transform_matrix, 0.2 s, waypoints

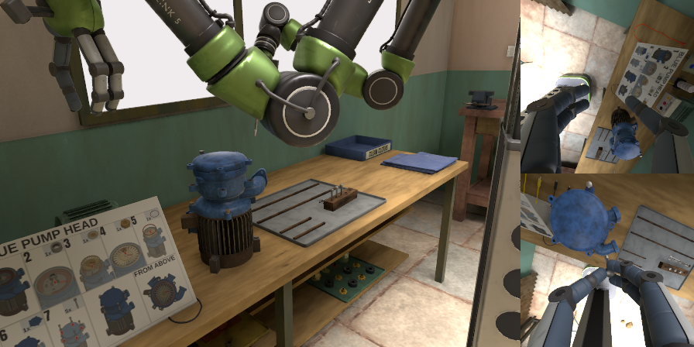R 520 -48 446, 16 -1 -99, 15 -99 4, 0, tips 0 -9 145, 12 8 146, -12 9 146. L 474 510 537, 0 0 -100, 100 -6 0, 50, tips 0 34 145, 12 -33 147, -12 -33 146. Base. Camera 5 854 592, 47 -83 -31, -87 -48 -4
right matrix: 0.975 0.152 0.161 0.520 0.155 -0.988 -0.010 -0.048 0.158 0.035 -0.987 0.446; gripper: 0.000; thumb: 0.000 -0.009 0.145; index: 0.012 0.008 0.146; middle: -0.012 0.009 0.146
left matrix: 0.063 0.998 0.003 0.474 0.998 -0.063 -0.004 0.510 -0.004 0.004 -1.000 0.537; gripper: 0.050; thumb: 0.000 0.034 0.145; index: 0.012 -0.033 0.147; middle: -0.012 -0.033 0.146
base: 0.000 0.000 0.000

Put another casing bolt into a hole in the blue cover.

right matrix: 0.940 0.309 0.146 0.537 0.312 -0.950 -0.004 0.022 0.137 0.049 -0.989 0.449; thumb: 0.000 -0.002 0.142; index: 0.012 0.001 0.143; middle: -0.012 0.003 0.143
left matrix: 0.063 0.998 0.004 0.474 0.998 -0.063 -0.004 0.510 -0.004 0.004 -1.000 0.537; thumb: 0.000 0.035 0.146
